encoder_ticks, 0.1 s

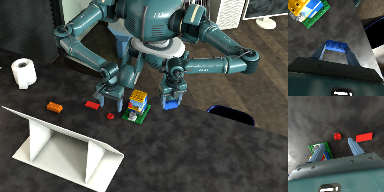R joints 83 16 -89 88 -97 88 71, 466 -18 77, 0 0 -100, 0 -100 0, 75. L joints 90 61 -92 124 88 -89 -75, 371 230 111, 1 0 -100, -66 75 0, 62. Torso joints 284. Base. Camera 1390 462 1169, -67 -24 -70, -37 93 4
2996,2233,1033,3046,950,3055,2860,75,3069,2739,1004,3464,3053,1041,1199,62,284,0,0,2048

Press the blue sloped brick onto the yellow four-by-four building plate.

2992,2322,1033,3078,949,3049,2803,75,3073,2707,1020,3467,3067,1024,1426,53,284,0,0,2048
